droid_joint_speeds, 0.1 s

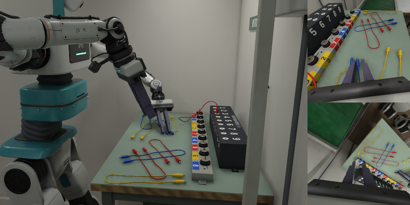R joints 114 71 -104 128 90 -70 29, 438 -236 1031, 37 20 -91, -48 87 0, 26. L joints 61 74 -95 93 131 -36 99, 449 294 797, 27 -62 -74, -92 -40 0, 22. Torso joints 378. Base. Camera 551 -1053 1251, -12 97 -22, 99 12 1

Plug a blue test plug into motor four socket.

[0.00, 0.00, 0.00, 0.00, 0.00, 0.00, 0.00, 0.79, -0.01, 0.00, 0.00, 0.01, 0.01, 0.01, -0.01, 1.00, 0.000, 0.000, 0.000, 0.00]
